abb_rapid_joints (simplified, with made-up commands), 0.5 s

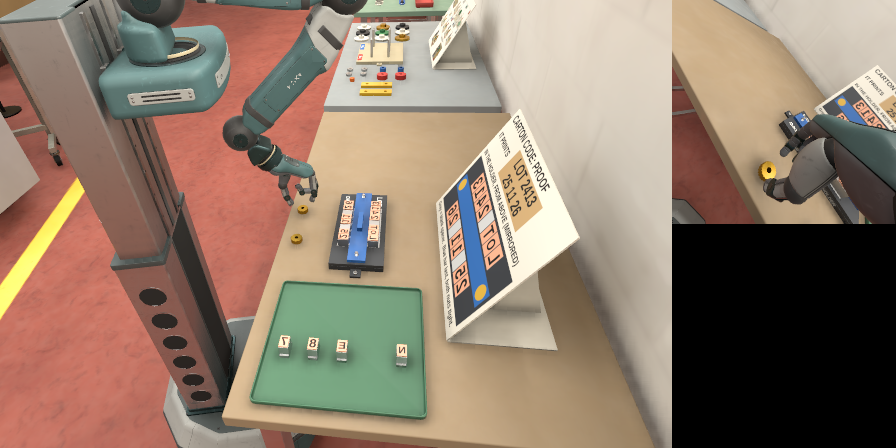R joints -4 87 141 -85 -2, 273 29 42, 0 -2 -100, 99 10 0, 24, tips 15 20 124, 15 74 125, 7 44 74. Torso joints 931. Base. Camera 296 -849 671, 5 77 -63, 99 -11 -5
MoveAbsJ [-4.1,87.1,141.2,-85.5,-2.2], v10, fine, tool0;
g_MoveTo 23.8;
Set_thumb [15.1,20.0,124.0];
Set_index [15.3,73.9,125.0];
Set_middle [6.7,43.7,74.3];
Set_torso [930.7];
Set_base [0.0,0.0,0.0];

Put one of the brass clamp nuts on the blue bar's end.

MoveAbsJ [-4.4,88.9,139.0,-85.1,-2.4], v20, fine, tool0;
g_MoveTo 24.0;
Set_thumb [15.2,19.8,124.0];
Set_index [15.3,74.0,125.0];
Set_middle [6.6,43.7,73.9];
